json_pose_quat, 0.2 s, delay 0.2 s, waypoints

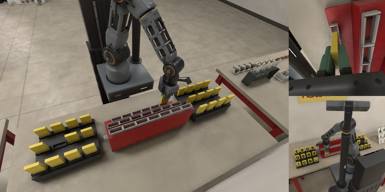R 357 163 109, 0 0 -100, 100 -4 0, 11. Base. Camera 730 -173 658, -57 32 -76, 42 91 6
{"arm": {"position": [0.357, 0.163, 0.109], "rotation": [0.002, 0.720, 0.694, 0.000], "gripper": 0.011}, "base": [0.000, 0.000, 0.000]}

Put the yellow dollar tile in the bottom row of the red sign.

{"arm": {"position": [0.357, 0.169, 0.107], "rotation": [0.005, 0.721, 0.693, 0.000], "gripper": 0.000}}
